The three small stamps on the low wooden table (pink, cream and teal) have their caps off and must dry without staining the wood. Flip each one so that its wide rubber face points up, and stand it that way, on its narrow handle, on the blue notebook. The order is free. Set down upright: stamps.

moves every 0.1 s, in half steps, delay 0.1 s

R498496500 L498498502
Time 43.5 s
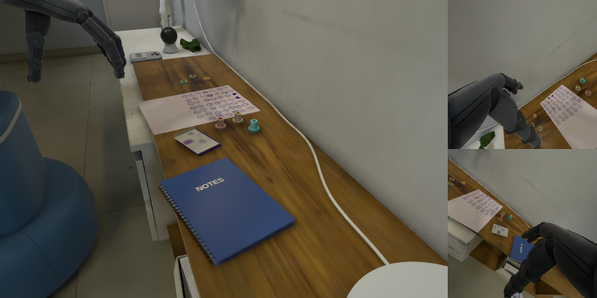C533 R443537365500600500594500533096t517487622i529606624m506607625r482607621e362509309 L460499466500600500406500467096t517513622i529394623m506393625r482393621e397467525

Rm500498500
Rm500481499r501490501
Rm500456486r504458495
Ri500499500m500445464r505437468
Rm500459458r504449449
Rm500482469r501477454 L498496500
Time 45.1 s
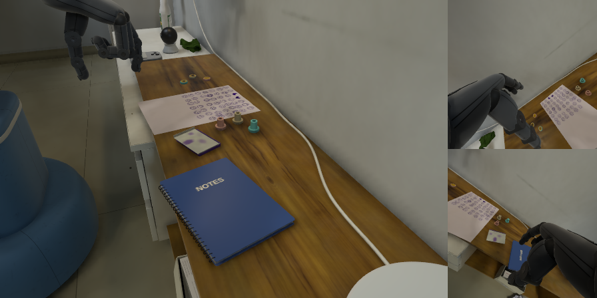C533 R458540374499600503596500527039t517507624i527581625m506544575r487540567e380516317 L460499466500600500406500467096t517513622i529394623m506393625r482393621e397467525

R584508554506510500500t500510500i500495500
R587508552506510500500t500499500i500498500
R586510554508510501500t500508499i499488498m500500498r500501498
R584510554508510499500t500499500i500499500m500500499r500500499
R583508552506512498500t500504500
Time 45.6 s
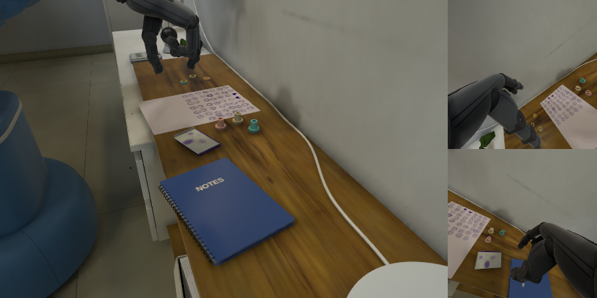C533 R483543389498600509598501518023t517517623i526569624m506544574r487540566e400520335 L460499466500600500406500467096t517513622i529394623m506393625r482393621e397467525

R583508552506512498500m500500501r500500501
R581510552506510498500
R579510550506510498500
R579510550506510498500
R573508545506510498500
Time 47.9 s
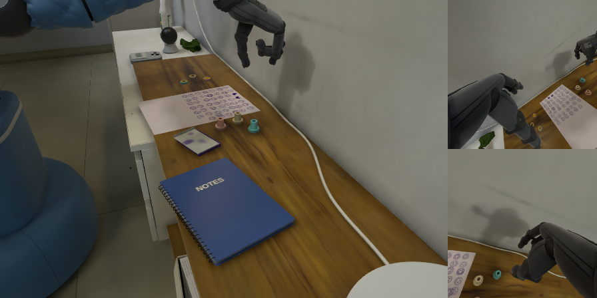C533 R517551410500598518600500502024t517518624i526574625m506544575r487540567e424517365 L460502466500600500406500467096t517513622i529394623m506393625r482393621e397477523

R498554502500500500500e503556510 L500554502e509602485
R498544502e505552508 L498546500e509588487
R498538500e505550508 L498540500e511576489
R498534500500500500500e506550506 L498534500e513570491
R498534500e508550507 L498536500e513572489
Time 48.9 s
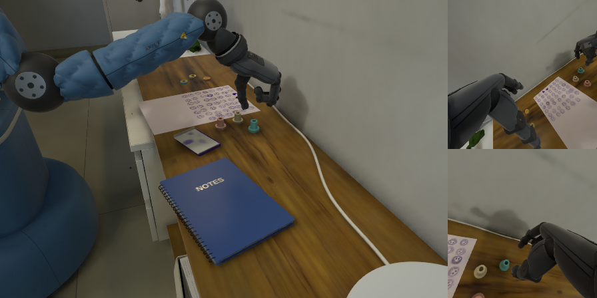C533 R517574410499598518600500502024t517518624i526574625m506544575r487540567e424546367 L460525466499600500406499467096t517513622i529394623m506393625r482393621e405515519

hold
hold
R498502502
hold
R498498502498500498500
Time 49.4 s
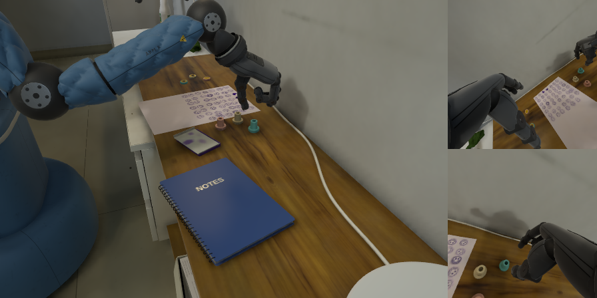C533 R517574410500598518600499502024t517518624i526574625m506544575r487540567e424547368 L460525466500600500406500467096t517513622i529394623m506393625r482393621e405515519

R498500504490500495500
R496504506482500495500
R495504510474500492500e510492499
R493506512469500490500e514490495
R495506510467500488500
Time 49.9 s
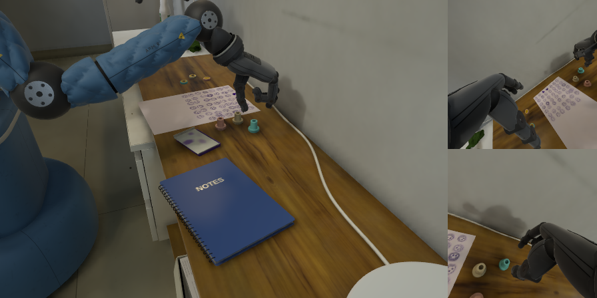C533 R517575411505600503600495503024t517518624i526574625m506544575r487540567e426546367 L460525466500600500406500467096t517513622i529394623m506393625r482393621e405515519

R495506512469500488500
R493506514469498488500
R493508512469498490500e513490511
R493508512469500490500e520486507
R495508510469500488500e515488517
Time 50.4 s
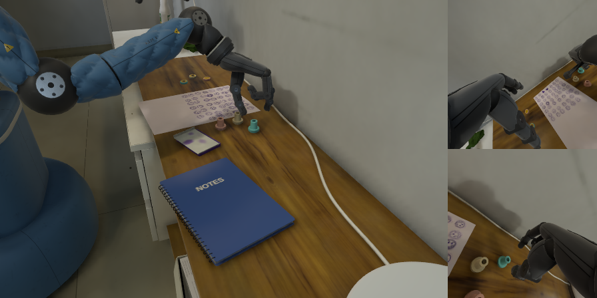C533 R516578413516595473599486507024t517518624i526574625m506544575r487540567e428544371 L460525466500600500406500467096t517513622i529394623m506393625r482393621e405515519

R493510512469500488500
R493508512471500490500
R495506510474500492500
R498502506482500493500
hold
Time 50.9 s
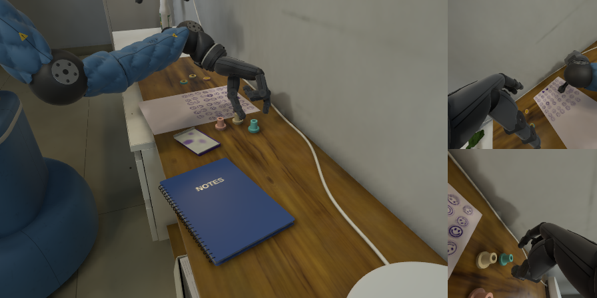C533 R515580415524583449597479511024t517518624i526574625m506544575r487540567e429543377 L460525466500600500406500467096t517513622i529394623m506393625r482393621e405515519

hold
R496506500490500497500t500503500i500498500
R496516502480500493500t500506500i500495500
R496522504477500490500i500495500
R496524504476500492500t500505500i500495500
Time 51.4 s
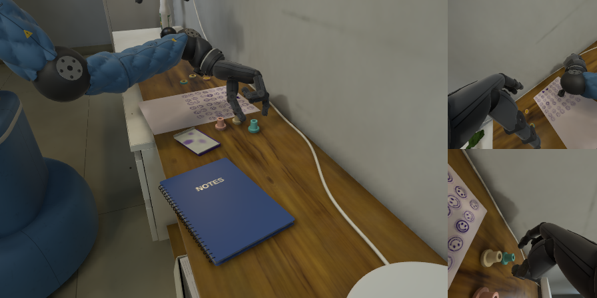C533 R515583415527576440596476514019t517522624i526571625m506544575r487540567e428543380 L460525467500600500406500467096t517513622i529394623m506393625r482393621e405515519

R498520502482500495500t500504500i500495500
R498514502490500495500t500504500i500495500
R498506498494498498500t500504500i500494500
Rt500504500i500494500
R498496500500500500500t500505500i500494500
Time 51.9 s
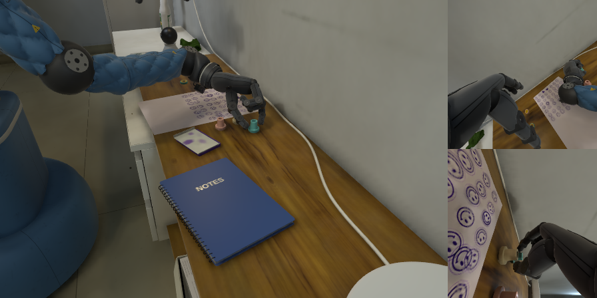C533 R515587415530567432595474517009t517528624i525563625m506544575r487540567e428542384 L460525466500600500406500467096t517513622i529394623m506393625r482393621e405515519

Rt500505500i500494500
Rt500501500i500497500
Rt500504499i499495498m500500499r500500499
Rt501508497i499492496m500500497r500500497
R498496498502500500500t501509497
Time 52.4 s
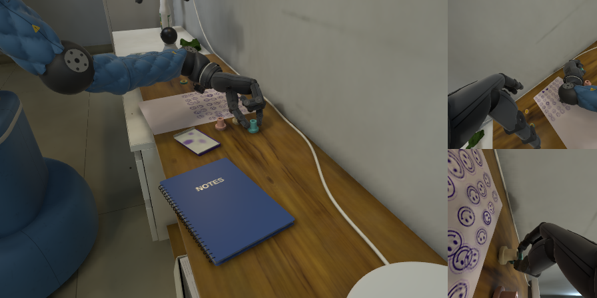C533 R515587415530567432595474517005t517530624i525559625m506544575r487540566e428542384 L460525466500600500406500467096t517513622i529394623m506393625r482393621e405515519

R498486498508500503500t501510497i499492497m500500497r500500497
R498474496514500505500t502509498m500500497r500500497
R500460496520500507500m500500497r500500497
R500454494526500508500
R500458496524500508500m500500497r500500497
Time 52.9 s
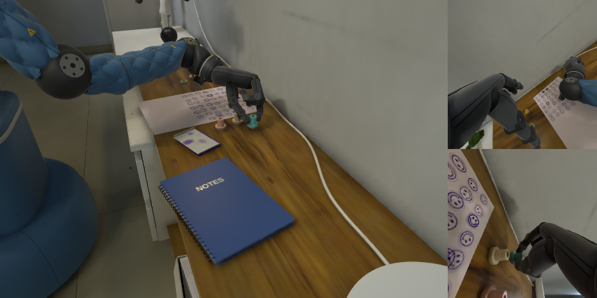C533 R515582415527576441596476514003t516531623i525559625m506544570r487540561e428544378 L460525466500600500406500467096t517513622i529394623m506393625r482393621e405515519

R500468496518500507500
R500480498
Rm500500497r500501498
R498496500
hold
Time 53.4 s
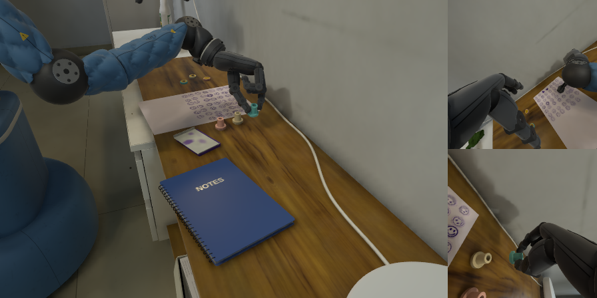C533 R515577415524583449597479512003t516531623i525559625m506544566r487541558e428544376 L460525466500600500406500467096t517513622i529394623m506393625r482393621e405515519

R498496498502502500500t503509498m500501498r500501499
R495496488508502503500
R490498473516502505500e496506468
R485500455524504508500
R482502443531506510500
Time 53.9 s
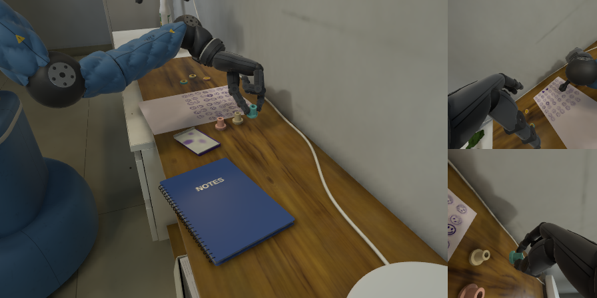C533 R514577411521587456598481509004t517532624i525559625m506545563r487542557e427545369 L460525466500600500406500467096t517513622i529394623m506393625r482393621e405515519

R480500436535506511500
R478500436535506511500
R478502436533506510500
R480502436533506510500
R480502436535506511500
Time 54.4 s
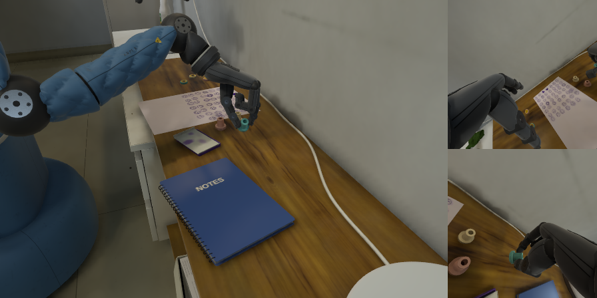C533 R508579395511598485599489498004t517532624i525559625m506545563r487542557e417548352 L460525466500600500406500467096t517513622i529394623m506393625r482393621e405515519

R478502436535506511500
R478504436535506509500
R478504438535506509500
R478504438535504509500
R478504436535504509500
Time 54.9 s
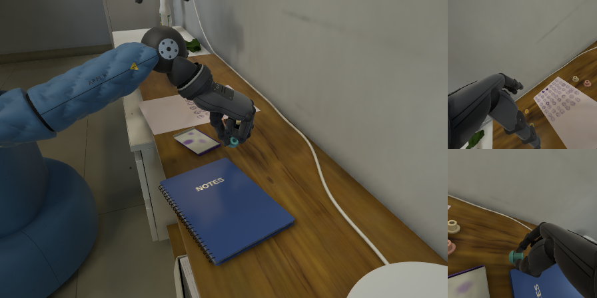C533 R502580379502598519600500491004t517532624i525559625m506545563r487542557e406548337 L460525466500600500406500467096t517513622i529394623m506393625r482393621e405515519

R478506436535506509500
R478506440536506507500
R480510446536506507500
R483514453534504506500
R488522471528502506500
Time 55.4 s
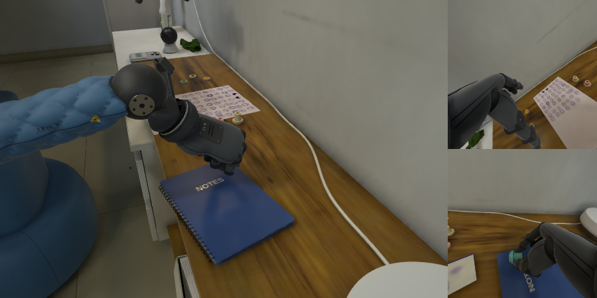C533 R497583364498586550599510488004t517532624i525559625m506545563r487542557e397546327 L460525466500600500406500467096t517513622i529394623m506393625r482393621e405515519

R495524488522502504500
R498520498
R498510500504500500500
hold
R498502502
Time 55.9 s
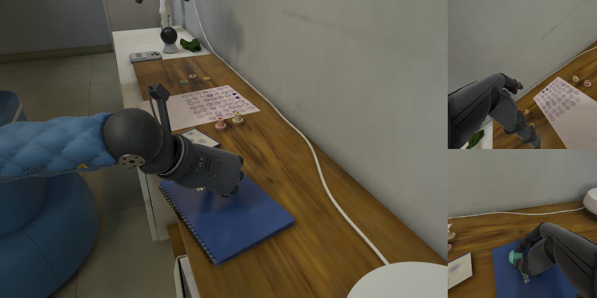C533 R496587361496578562598514489004t517532624i525559625m506545563r487542557e396546328 L460525466500600500406500467096t517513622i529394623m506393625r482393621e405515519

hold
hold
Rt501507498i499493498
R496500504498500500500t501502500i500498500
R496500504496500500500t500499500i500501500
R496498504492500499500t500499500i500501500
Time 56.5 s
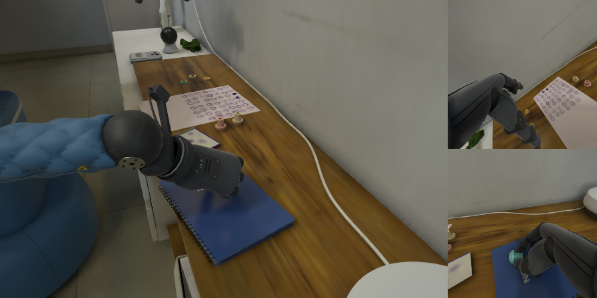C533 R496588362496579561598513488006t517530624i525560625m506545563r487542557e396546328 L460525466500600500406500467096t517513622i529394623m506393625r482393621e405515519

R498494504486500497500t500498500i500502500
R498494506480500497500t500498500i500502500
R497492508474500496500t500494500i501506500m500499502r500499501
R497492508470500496500t500488500i501511500m500499505r500499505
R497490508472500494500i501511500m500500506r500499505
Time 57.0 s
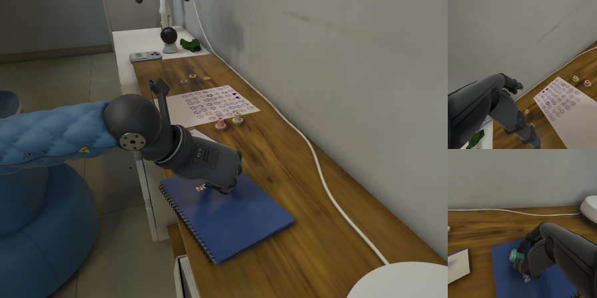C533 R495587362498588547599509486012t517526624i525565625m506545564r487542557e395546328 L460525466500600500406500467096t517513622i529394623m506393625r482393621e405515519

R499490508478500494500t500494500m500500506r500499506
R498494506488500497500m500500506r500499505
Rm500499505
Rr500500502
Rr500500501
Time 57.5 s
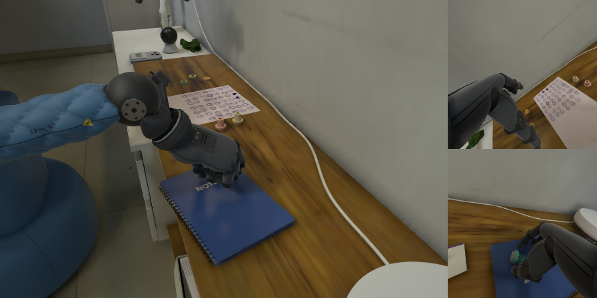C533 R495587363501594535599505485024t517518624i526574625m506544574r487540566e395547329 L460525466500600500406500467096t517513622i529394623m506393625r482393621e405515519

Rm500500501r500500501
hold
R498496500494500500500
R498496504486498499500
R497494508478496498500
R497494510470496498500
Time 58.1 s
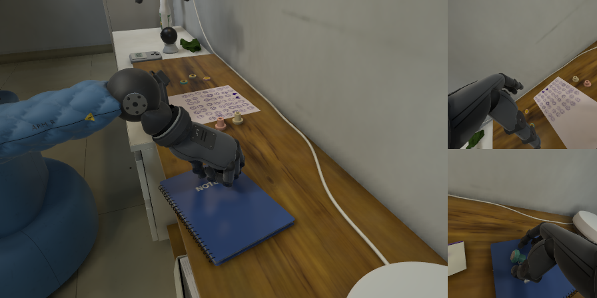C533 R495587363501597526599503487024t517518624i526574625m506544575r487540567e396547330 L460525466500600500406500467096t517513622i529394623m506393625r482393621e405515519

R497494510464498497500
R497494512464498497500
R497494512464498495500
R497494512464498495500
R495496512464498497500
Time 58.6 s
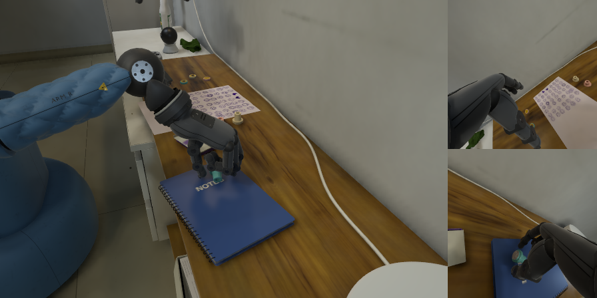C533 R495586365503600493599496489024t517518624i526574625m506544575r487540567e400548334 L460525466500600500406500467096t517513622i529394623m506393625r482393621e405515519

R497496512464498497500
R497498512464498495500
R497498512464498495500
R495498510466498496500
R495498508472498496500t500501500e517500515
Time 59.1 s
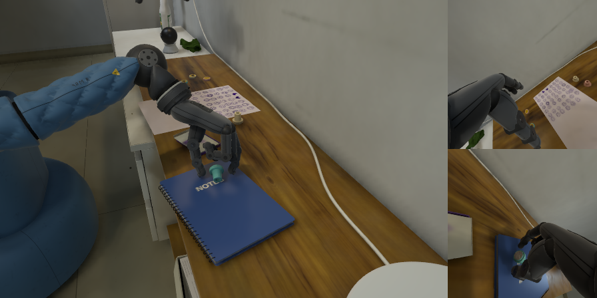C533 R495586367507592461599489493024t517518624i526574625m506544575r487540567e404550340 L460525466500600500406500467096t517513622i529394623m506393625r482393621e405515519

R498496506482500499500
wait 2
R498498500
hold
Rt500505500i500495500
hold
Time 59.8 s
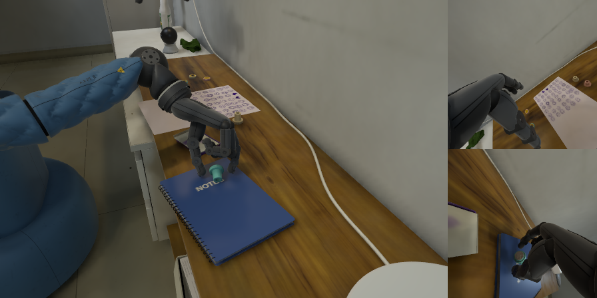C533 R495586367507588454599488494023t517519624i526574625m506544575r487540567e406550341 L460525466500600500406500467096t517513622i529394623m506393625r482393621e405515519

Rt500505500i500495500
Rt500505500i500494500
Rt500505500i500494500
Rt500505500i500494500
Rt500501499i500498499
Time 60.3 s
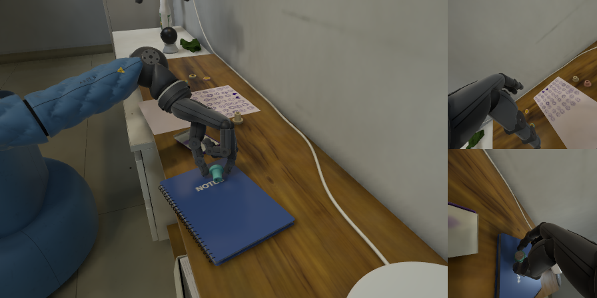C533 R495586367507588454599488494012t517526624i525566625m506544575r487540567e406550341 L460525466500600500406500467096t517513622i529394623m506393625r482393621e405515519

Rt501505498i500494498m500500498r500500499
Rt501508498i499492497m500500497r500500497
Rm500500497
R498492498506500500500m500500497r500500497
R498486496514500501500m500500497r500500497
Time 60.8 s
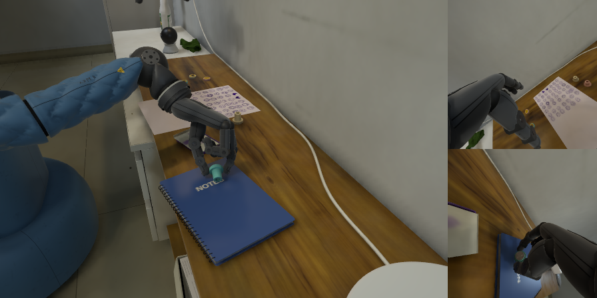C533 R494586367507589454599489494011t516527623i525564625m506544572r487540564e406550340 L460525466500600500406500467096t517513622i529394623m506393625r482393621e405515519

R498482496524498502500m500500497r500500497
R498482494532498502500m500500497r500500497
R499484492538500505500
R499490492538500505500m500500497r500501497
R500494494538498505500
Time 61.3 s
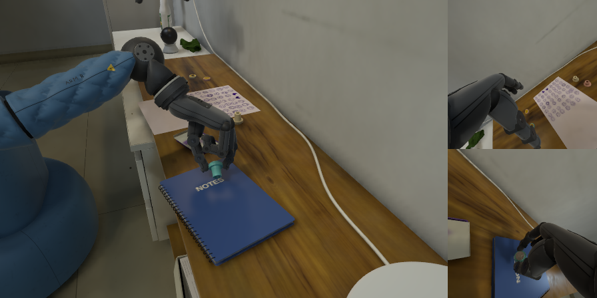C533 R494583366505598480599493492011t516527623i525564625m506544568r487540560e402548334 L460525466500600500406500467096t517513622i529394623m506393625r482393621e405515519

R500496494538498505500m500500497
R499496492538500503500t502508498m500501498r500501499
R499496492536500503500
R498496494536500505500
R500496494538500505500t502506499i499494499r500501499
